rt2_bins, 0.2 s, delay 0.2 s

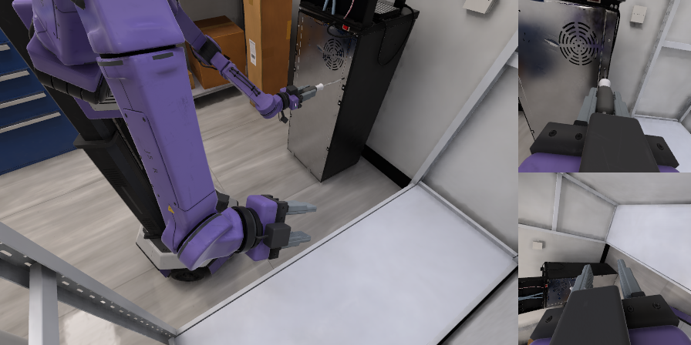R 440 -444 898, 81 31 -50, -21 -64 -74, 47. L 603 244 746, 89 46 -1, 46 -89 -5, 29. Base. Camera 354 -671 1312, 2 65 -76, 100 -6 -3

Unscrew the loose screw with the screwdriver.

0 128 128 128 128 128 128 128 130 128 128 94 109 130 202 128 128 128
